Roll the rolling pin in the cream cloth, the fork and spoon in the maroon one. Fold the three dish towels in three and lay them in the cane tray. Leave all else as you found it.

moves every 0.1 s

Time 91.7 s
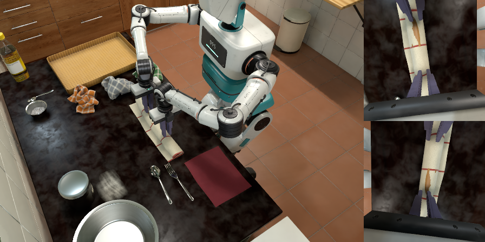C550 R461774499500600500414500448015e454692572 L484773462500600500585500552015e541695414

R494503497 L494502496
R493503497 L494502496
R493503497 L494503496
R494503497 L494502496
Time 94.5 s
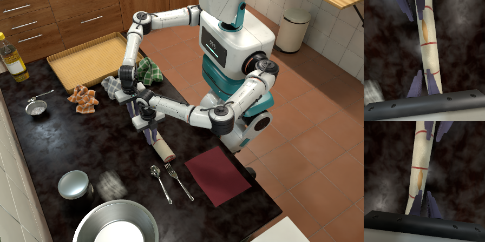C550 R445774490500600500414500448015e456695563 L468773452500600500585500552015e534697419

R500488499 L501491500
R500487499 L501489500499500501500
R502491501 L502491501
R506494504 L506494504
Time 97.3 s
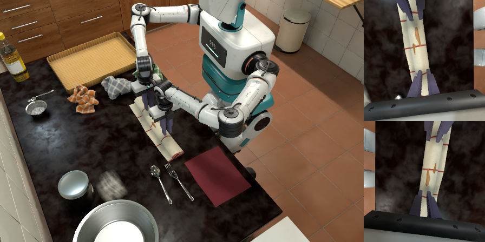C550 R462770499500600500415500448015e454691573 L484770462500600500585500552015e541694414

R502505501 L502505501
R501506501500499499500 L501506501
R500506501 L501506500
R500505500 L500505500500501500500
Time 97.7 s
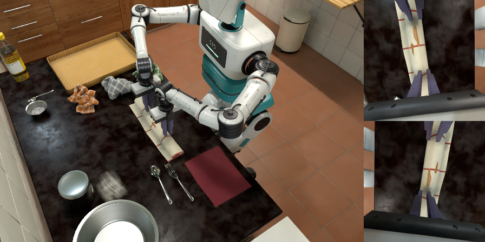C550 R462773500501600500415501447015e454692573 L485773463500600500586500552015e541696414

R501503499 L500503500
hold
hold
hold
R500501500 L500501500
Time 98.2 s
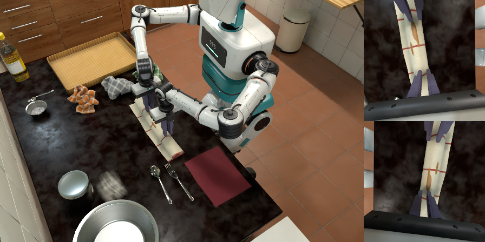C550 R463773500501600500415501447015e454692573 L485773463500600500586500551015e541696414

hold
L500502500
R499501500
hold
R500501500
hold
R500501500
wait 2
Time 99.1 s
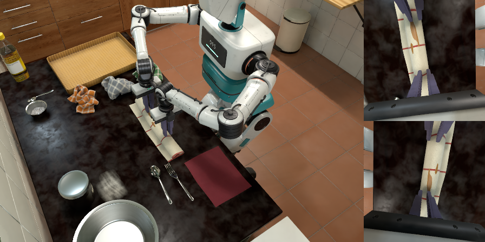C550 R462774500501600500415500447015e454693573 L485773463500600500586500551015e541696414

R498501499 L498501499
R496501498 L496502498
R494502497 L494502497
R494502496 L494502496
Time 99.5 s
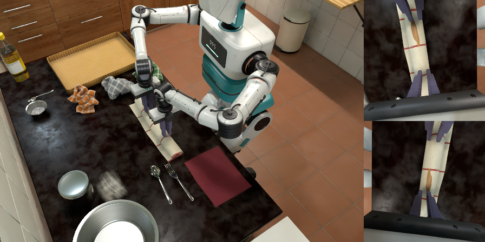C550 R461774499501600500415500447015e454693572 L483773462500600500586500551015e541696414

R494502496 L494502496
R494502496 L494502496
R493502496 L494502496
R493502496 L494502496
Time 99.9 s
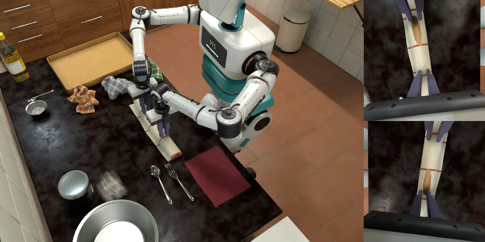C550 R458774497501600500415501447015e454693571 L481773460500600500586500551015e540697415

R494501496 L494502496
R494501497 L494502496
R493501496 L494502496
R493501496 L493502496
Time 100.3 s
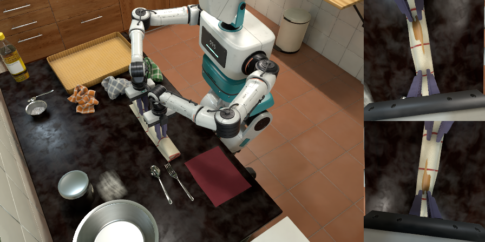C550 R455774495501600500415501447015e454694569 L478773458500600500586500551016e539697415

R493502496 L493502496
R494502496 L494503496
R493503496 L494503495
R493503496 L494503495
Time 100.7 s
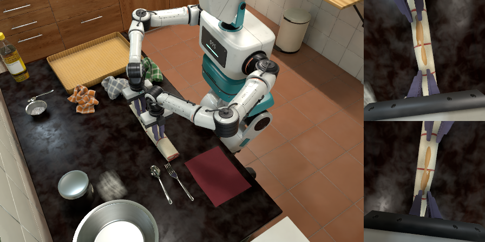C550 R453774494501600500415501447015e455694568 L475773457500600500586500551015e538697416

R493503497 L494503495
R493502497 L494504495
R493503497 L494504495
R493503496 L494503495
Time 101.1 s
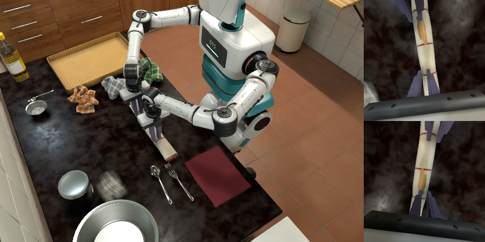C550 R450774492501600500415501447015e455695566 L472773455500600500586500551015e536697417

R493503496 L494503495
R493503497 L494503496
R495503498 L496503497
hold
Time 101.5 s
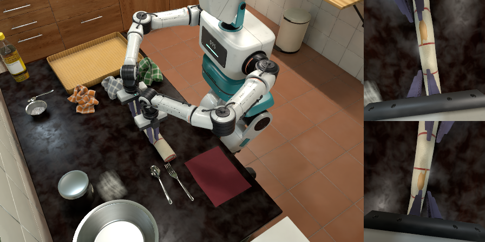C550 R447774490501600500415501447015e456695564 L470773454500600500586500551015e535698418

L500503499
R499503500
hold
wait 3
R498497500
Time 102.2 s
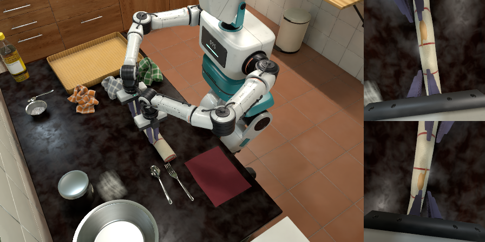C550 R447774490501600500415501447015e456695564 L470773454500600500586500551015e535698418

R497493500500501501500
R498491500499501502500
R500493500
R503495502
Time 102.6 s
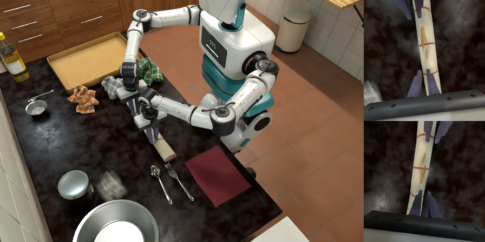C550 R447771491499600499414499448015e455694565 L470773454500600500586500551015e535698418

R506496504
R508497505
R509499505
R510501506
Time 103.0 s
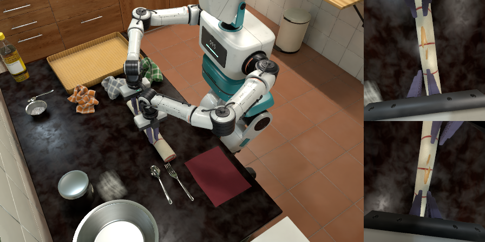C550 R451770493499600499414499448015e455692567 L470773454500600500586500551015e535698418

R509503506
R507505504
R505507502
R502509501
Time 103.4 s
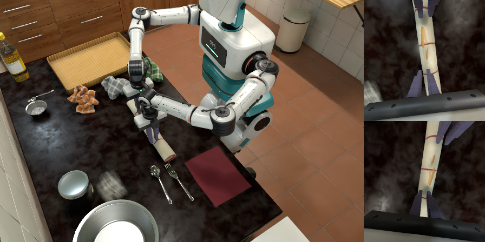C550 R453772494499600499414499448015e454693569 L470773454500600500586500551015e535698418

R500509501
R499506500
hold
R500502500
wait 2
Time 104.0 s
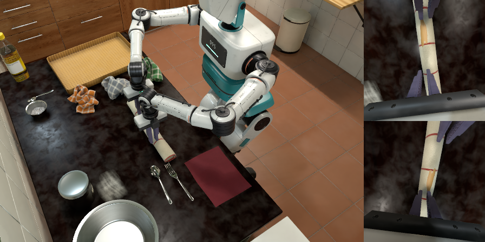C550 R453774494499600499414499448015e454694569 L470773454500600500586500551015e535698418

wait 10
L500497499
L500493498500499500500
L501492500
L503494502
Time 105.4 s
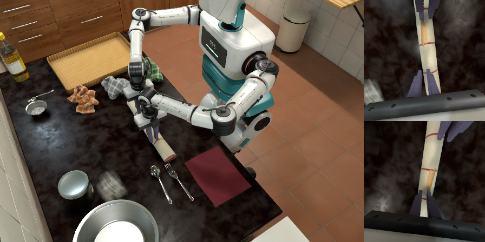C550 R453774494499600499414499448015e454694569 L470771453500600500585500552015e536697418

L507496504
L510498506
L511500506
L510502506
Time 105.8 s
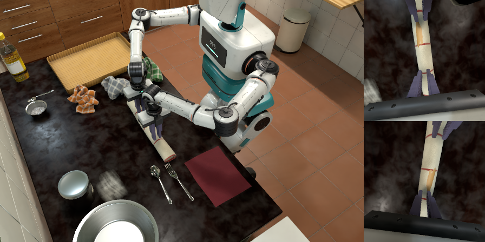C550 R453774494499600499414499448015e454694569 L474770455500600500585500552015e538696416

L508505505
L506507504
L503509502
L500510501
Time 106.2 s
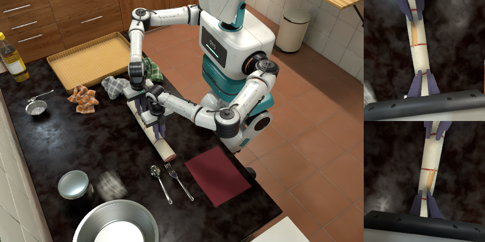C550 R453774494499600499414499448015e454694569 L476772457500600500585500552015e539698415

hold
hold
L500504500
hold
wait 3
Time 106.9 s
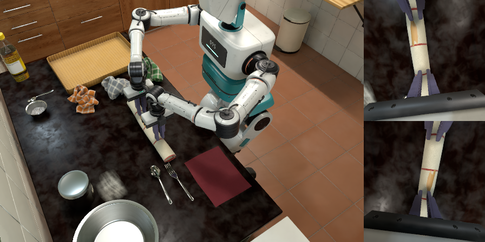C550 R453774494499600499414499448015e454694569 L476773457500600500585500552015e538698416

L501503500
hold
L501502500
hold
L500502500
hold
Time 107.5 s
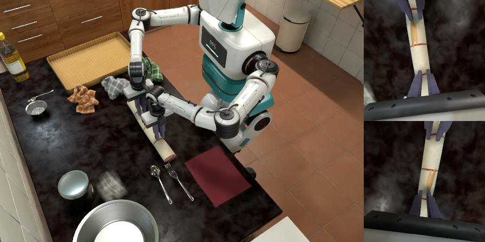C550 R453774494499600499414499448015e454694569 L476773457500600500585500552015e539698416

hold
hold
R497502499 L498502499
R495502497 L496502497
R494502497 L495502497
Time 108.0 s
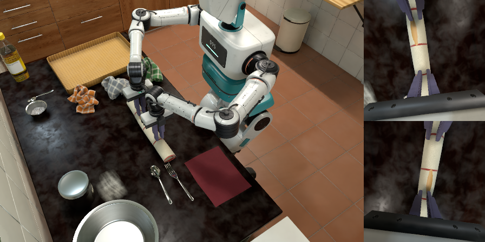C550 R453774494499600499414499448015e454694568 L476773457500600500585500552015e538698416

R494502497 L494502497
R494502496 L494503496
R494502496 L494502496
R494502497 L495502497
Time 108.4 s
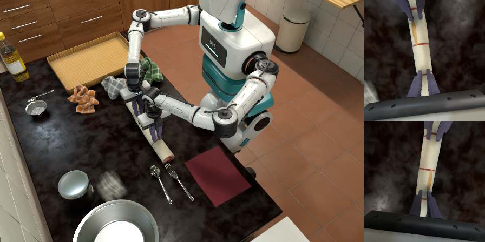C550 R450774492499600499414499448015e455695567 L473773455500600500585500552015e537698417

R494502497 L495502497
R494502497 L494502496
R494502496 L494502496
R493502496 L494502496
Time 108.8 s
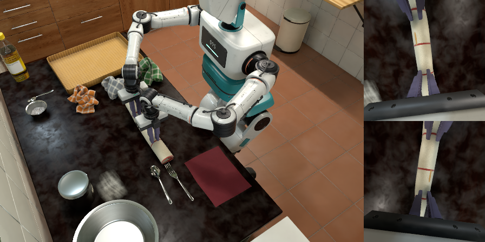C550 R447774491499600500414499448015e455695565 L470773454500600500585500552015e536699418

R493502497 L494503496
R493502497 L494503496
R494502497 L494503497
R494502497 L494503496
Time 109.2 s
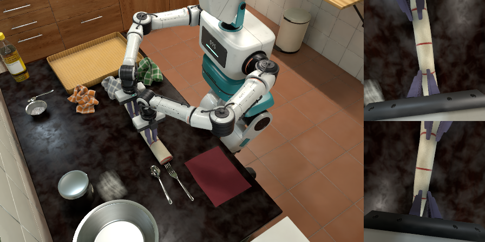C550 R445774489499600500414499448015e456696563 L468773452500600500585500552015e534699419

R493502496 L494502496
R493502496 L494503496
R493502497 L494503496
R494502497 L494503496
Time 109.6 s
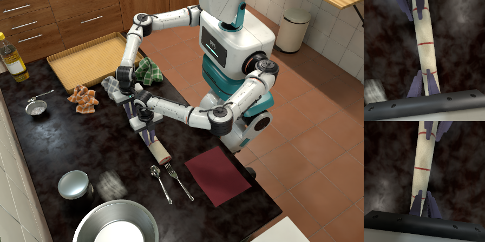C550 R442774488499600500414499448015e457696561 L465773450500600500585500552015e533699420

R494502496 L494503497
R495501498
L499503499
R499501500
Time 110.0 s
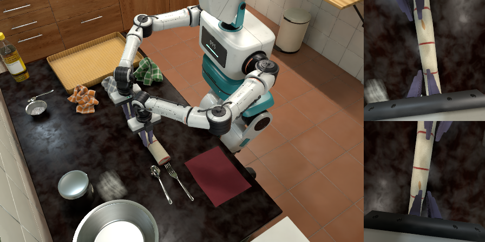C550 R441774487499600500414499448015e457696560 L463773450500600500585499552015e532699420

hold
R500499500
R501492500
R502484500
R502487500
